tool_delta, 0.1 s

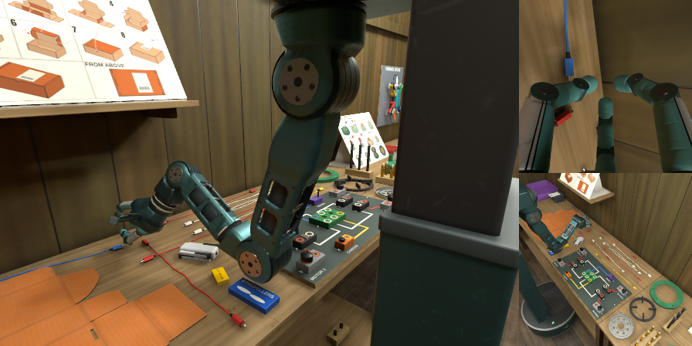R -369 327 704, -77 43 47, 7 -67 74, 23, tips 0 -20 152, 17 10 152, -17 10 152. Base. Camera 396, -1 27 96, 100 3 0

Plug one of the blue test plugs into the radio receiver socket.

R497500499506493530501t500501499i499500500m500500500 B500500500
